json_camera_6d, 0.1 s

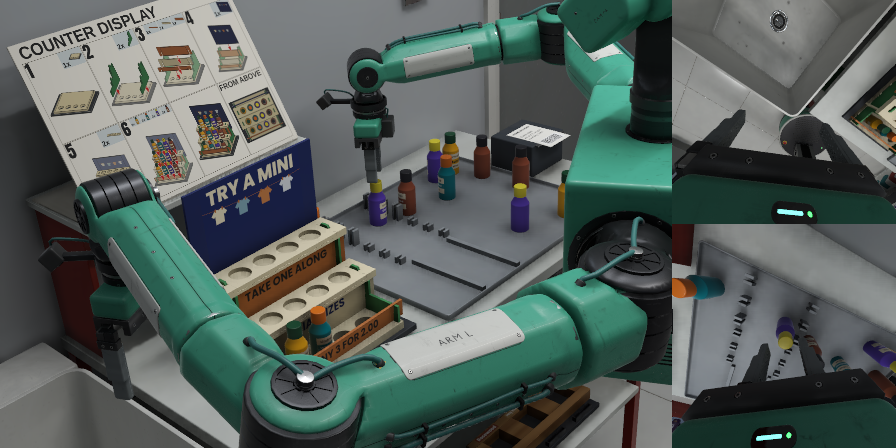R 75 -105 1948, 9 88 46, 18 -47 86, 43. L -228 164 1193, 8 88 46, 32 -46 83, 110. Base. Camera 939, -8 -88 -46
{"right": {"position": [0.075, -0.105, 1.948], "rotation": [-0.979, -0.008, 0.203, 0.183, -0.473, 0.862], "gripper": 0.043}, "left": {"position": [-0.228, 0.164, 1.193], "rotation": [-0.944, -0.080, 0.319, 0.319, -0.462, 0.828], "gripper": 0.110}, "base": [0.000, 0.000, 0.000]}

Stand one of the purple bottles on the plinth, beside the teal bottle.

{"right": {"position": [0.076, -0.095, 1.954], "rotation": [-0.979, -0.012, 0.206, 0.187, -0.469, 0.863], "gripper": 0.043}, "left": {"position": [-0.228, 0.163, 1.193], "rotation": [-0.944, -0.080, 0.319, 0.319, -0.463, 0.827], "gripper": 0.110}, "base": [0.000, 0.000, 0.000]}
